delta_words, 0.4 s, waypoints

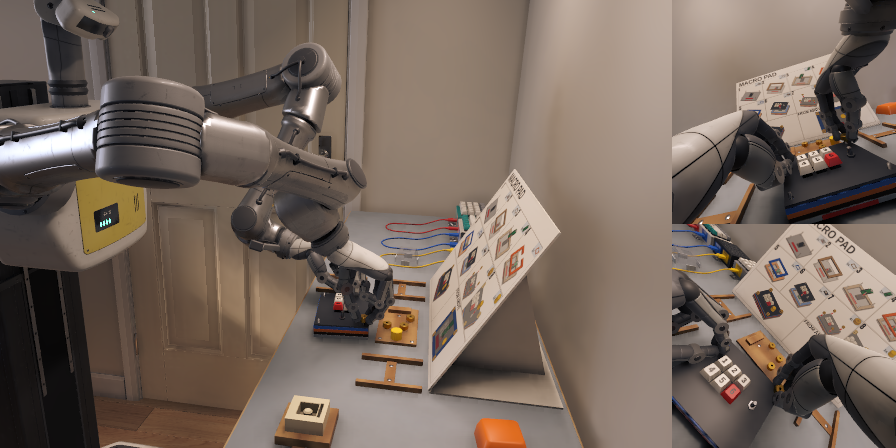R 58 431 854, -1 100 0, 99 1 14, 6, tips 17 39 134, 26 63 136, 7 61 135, -12 47 60. L 38 444 971, 51 77 -39, -85 53 -6, 0, tips 19 -51 130, 25 -62 135, 8 -63 134, -11 -45 64. Base. Camera 481, 1 30 95, 100 -2 0

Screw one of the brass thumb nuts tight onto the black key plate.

R right 1 down 3 tipaway 0 close 6t501512496i497490496m500497499r500499500 L right 1 down 9 tipleft 1t498507503i500502499m499503500r500500500 B500500500
